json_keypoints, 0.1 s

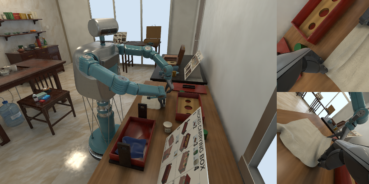R 571 -63 34, 12 12 -99, 0 99 12, 0, tips 12 39 125, 20 45 124, 2 47 125. L 572 151 35, -50 4 -87, -86 7 50, 0, tips 15 -46 125, 26 -50 126, 4 -46 125. Base. Camera 661 -1033 664, -25 85 -47, 96 27 -3
{"right": {"points": [556.7, -76.4, 152.1, 570.5, -72.5, 32.5, 570.5, -52.6, 34.9], "thumb": [11.5, 39.4, 124.8], "index": [20.1, 45.2, 123.8], "middle": [2.4, 47.2, 125.2]}, "left": {"points": [631.6, 145.9, 139.1, 563.0, 151.3, 40.3, 580.2, 149.8, 30.3], "thumb": [15.4, -45.5, 125.0], "index": [26.3, -50.3, 125.7], "middle": [4.0, -46.2, 125.1]}, "base": [0.0, 0.0, 0.000]}

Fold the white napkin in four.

{"right": {"points": [570.4, -78.0, 141.2, 586.1, -72.7, 21.9, 586.2, -52.8, 24.5], "thumb": [17.4, 62.4, 115.5], "index": [19.4, 34.4, 118.4], "middle": [4.8, 40.6, 122.2]}, "left": {"points": [647.4, 145.7, 128.7, 579.3, 151.3, 29.6, 596.6, 149.9, 19.6], "thumb": [17.6, -67.9, 116.1], "index": [19.2, -35.1, 119.2], "middle": [4.8, -40.0, 121.7]}, "base": [0.2, -0.1, 0.000]}
